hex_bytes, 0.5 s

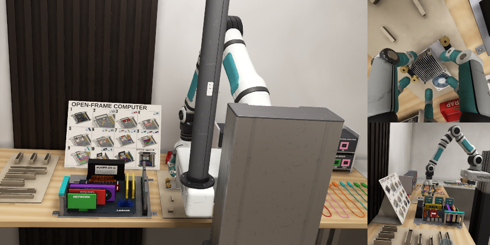R 69 737 1481, 0 100 0, -13 0 99, 82, tips 0 -49 147, 46 -15 147, 29 39 147, -29 40 147, -47 -15 147. Base. Camera 805, 3 33 94, 100 -9 0

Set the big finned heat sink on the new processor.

8037F88D07FB81081D7C580080E8007F38078007F27F38008077F280080D807800800800800
